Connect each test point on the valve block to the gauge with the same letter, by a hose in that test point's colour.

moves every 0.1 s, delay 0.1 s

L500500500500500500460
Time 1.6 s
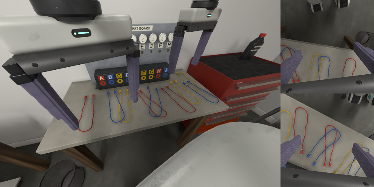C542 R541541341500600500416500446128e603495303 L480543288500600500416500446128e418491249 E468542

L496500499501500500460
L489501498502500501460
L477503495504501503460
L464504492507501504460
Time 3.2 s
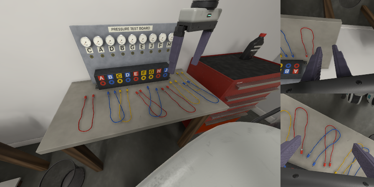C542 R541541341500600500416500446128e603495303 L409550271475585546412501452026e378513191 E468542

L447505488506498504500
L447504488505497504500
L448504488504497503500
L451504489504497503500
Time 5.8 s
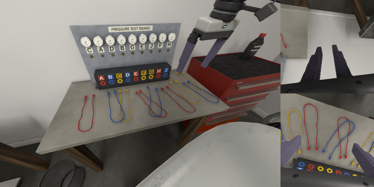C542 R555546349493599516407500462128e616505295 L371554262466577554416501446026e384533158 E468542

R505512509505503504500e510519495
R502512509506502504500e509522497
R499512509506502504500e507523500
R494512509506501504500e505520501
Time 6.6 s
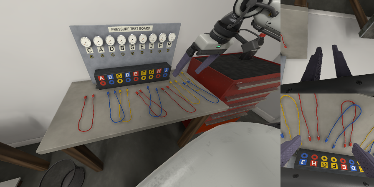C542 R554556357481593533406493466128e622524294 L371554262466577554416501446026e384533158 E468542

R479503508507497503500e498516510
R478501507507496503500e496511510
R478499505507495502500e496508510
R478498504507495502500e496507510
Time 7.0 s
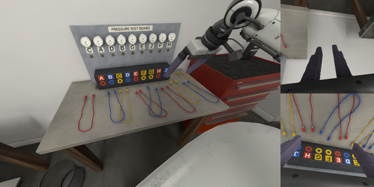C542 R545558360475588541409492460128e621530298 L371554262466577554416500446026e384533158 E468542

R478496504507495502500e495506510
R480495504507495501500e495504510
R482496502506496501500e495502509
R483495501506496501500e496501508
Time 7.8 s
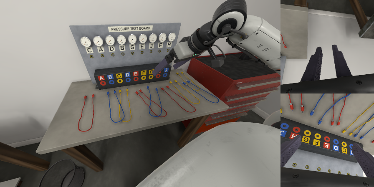C542 R529555362467578552415499448128e616533306 L371553262466577554416500446026e384533158 E468542

R495497500
R497499500
hold
R500500500
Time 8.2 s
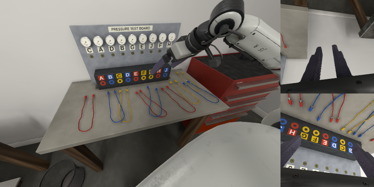C542 R526553362466577554416500446128e615533308 L371554262466577554416500446026e384533158 E468542

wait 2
B500500499
B500500493
B500500481
R501500500 L500500501 B500500468
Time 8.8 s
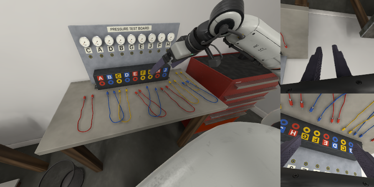C542 R526553362466577554416500446128e614533309 L371554262466577554416501446026e384533157 E468542

B500500457
R501500500 B500500447
L500500501 B500500438
R501500500 B500500431
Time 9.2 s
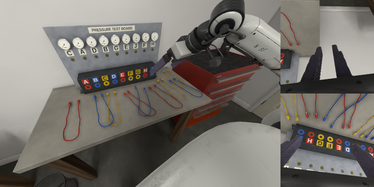C542 R527553362466577554416500446128e613533310 L371554262466577554416501446026e385533155 E468542

B500500427
L501499500 B500500425
B500500424
B500500426
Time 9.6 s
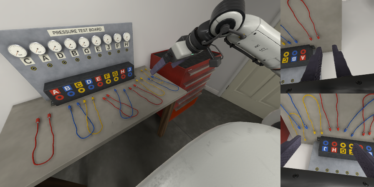C542 R527553362466577554416500446128e613533310 L371553263466577554416501446026e385533155 E468542

L500500500 B500500430
B500500437
B500500445
B500500454
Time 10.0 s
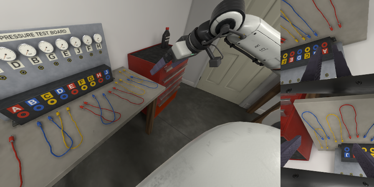C542 R527553362466577554416500446128e614533309 L371553263466577554416500446026e385533156 E468542

L500500499 B500500465
R499500500 B500500477
L499500499 B500500490
R498500500 L499500499 B506500498
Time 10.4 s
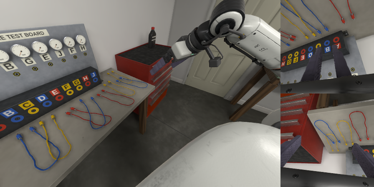C542 R527553362466577554416500446128e615533308 L371553262466577554416500446026e384533158 E468542

R499500500 B517500501
R499501502500500500500 L499501501 B531500500
B544500499
B553500499
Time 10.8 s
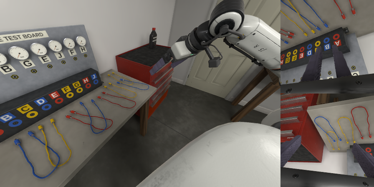C542 R526553362465577554416500446128e616534306 L371553262465576554416500446026e385533156 E468542

B558500499
B560500500
B558500500
B552500499
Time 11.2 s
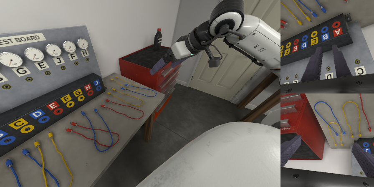C542 R526553362465577554416500446128e617533305 L371553262466577554416500446026e386533155 E468542

B542500499
B531500500
R501499498 B517500500
B505500503
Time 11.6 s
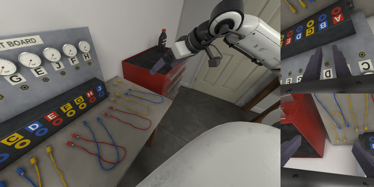C542 R526553362466577554416500446128e616533306 L371554262466577554416500446026e385533157 E468542

B499500515
B498500531
R498500500 L499501499 B499500547
B500500558
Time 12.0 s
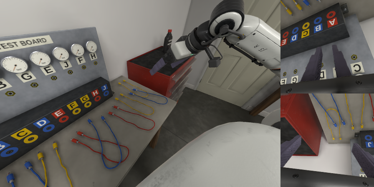C542 R526553362465577554416500446128e617533306 L371553262465577554416500446026e383533161 E468542

R499500500 B501500565
L500500499 B501500565
R499500500500499500500 B501500561
R500500500 B500500552
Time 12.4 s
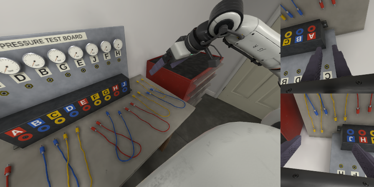C542 R526553362465577554416500446128e617533305 L371554262466577554416501446026e383533160 E468542

B500500538
L501499501 B500500521
R502500500
R502500500500501500500 L500500502
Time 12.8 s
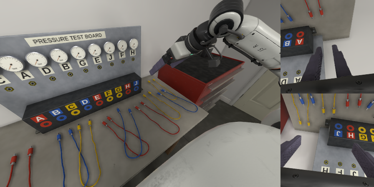C542 R526553362465577554416500446128e615534308 L371553262466577554416501446026e384533158 E468542

L500500501
hold
hold
E501500
E516500
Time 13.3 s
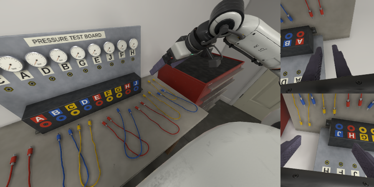C542 R526553362466577554416500446128e615533308 L371553262466577554416501446026e384533158 E468542

E544501
E575501
E593501
E591501
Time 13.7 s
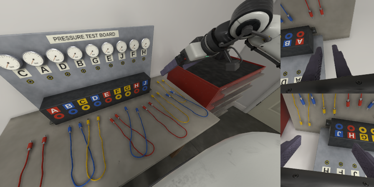C542 R545553357474577559409500459128e625533290 L377553281474577559409500459026e374533176 E476542

E567501
hold
hold
hold
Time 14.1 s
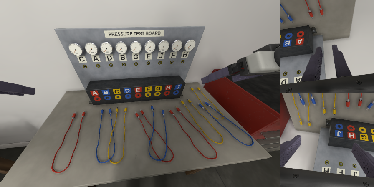C542 R583553336494577564400500491128e637533247 L398553318494577564400500490026e363533219 E495542

hold
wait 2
L501501500
L504503502
L509508504500499500500
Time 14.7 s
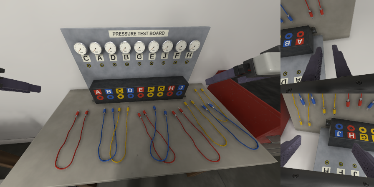C542 R584553334495577564400500492128e637533244 L400553320495577564400501492026e362533222 E496542

L518515507500498500500
L526522509500497500500
L531527512500496500500
L534529513500496500500
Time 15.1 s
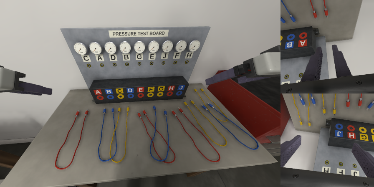C542 R584553334495577564400500492128e637533244 L407560323493577564401500489026e363531228 E496542

L536530513500496500500
L537531513500496500500
L536531514500496500500e517499549
L535530514500496500500e522500549
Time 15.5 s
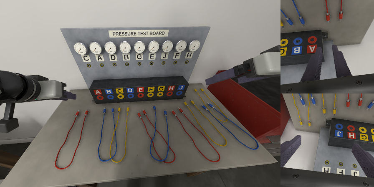C542 R584553334495577564400500492128e637533244 L423573329489577563402500483026e366530247 E496542

L535530513500496500500e524505547
L536530513500497500500e528507545
L536530513500497500500
L536530513500497500500
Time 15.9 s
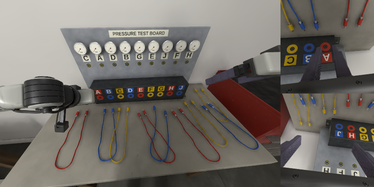C542 R584553334495577564400500493128e637533244 L438586335485577562403500477026e377531269 E496542

L533528512501497500500
L528524511501498499500
L520517507500499499500
L512510504
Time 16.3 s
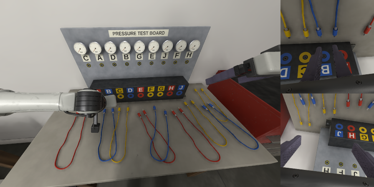C542 R584553334495577564400500493128e637533244 L453598340482576562404500472026e392537284 E496542

L506505502500500500500
hold
hold
hold
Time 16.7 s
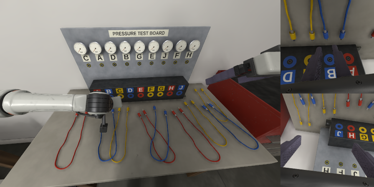C542 R584553334495577564400500492128e637533244 L456601342482577562404500472026e395539286 E496542

L500504500
L500510501
L500519502500501500500
L500525503
L499524504500501500500
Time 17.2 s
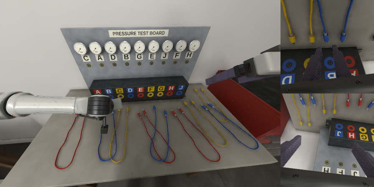C542 R584553334495577564400500492128e637533244 L456606342482577562404500472026e395541286 E496542

L499519506
L498515507
L498513506
L499508504
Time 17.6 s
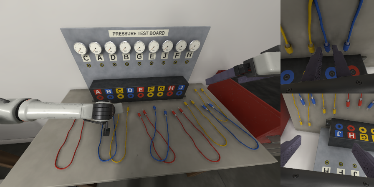C542 R584553334495577564400500492128e637533244 L456615345483577562404500473026e396545286 E496542

L500504502
L500502500
hold
hold
